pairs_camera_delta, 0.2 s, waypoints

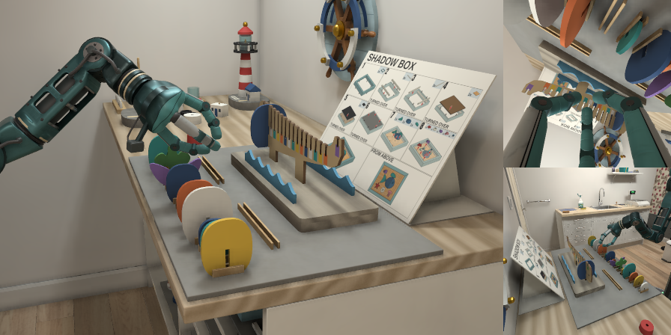R -77 -48 985, 73 53 44, -32 -30 90, 21, tips 0 -19 152, 16 9 152, -16 9 152. Base. Camera 406, 0 -95 -32

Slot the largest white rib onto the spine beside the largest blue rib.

position x=-12 y=+22 z=-48 rotation rx=-0.3 ry=-0.2 rz=-0.5 grip=+1 thumb thumb_x=+0 thumb_y=+0 thumb_z=+0 index index_x=+1 index_y=+0 index_z=+0 middle middle_x=+0 middle_y=+0 middle_z=+0 | base forward=+0 left=+0 turn_left=+0.0
